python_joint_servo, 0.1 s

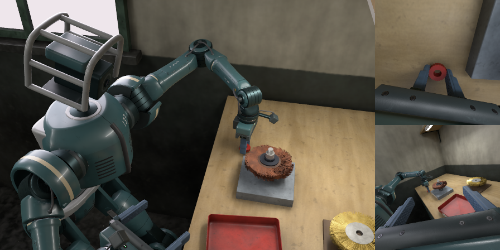R joints 46 40 13 102 -63 89 -23, 431 -253 1127, 25 97 -7, 97 -25 -6, 110. L joints 126 68 -124 110 -78 85 42, 409 343 869, -1 0 -100, 7 -100 0, 35. Torso joints 257. Base. Camera 737 -723 1800, -37 71 -60, 89 45 -2
right.servo_j([0.794, 0.692, 0.230, 1.787, -1.105, 1.555, -0.399])
right.gripper.move(0.110)
left.servo_j([2.193, 1.195, -2.170, 1.927, -1.365, 1.492, 0.731])
left.gripper.move(0.035)
torso.move(0.257)
base.move(0.000, 0.000, 0.000)

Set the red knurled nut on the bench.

left.servo_j([2.184, 1.195, -2.172, 1.928, -1.371, 1.482, 0.732])
left.gripper.move(0.000)
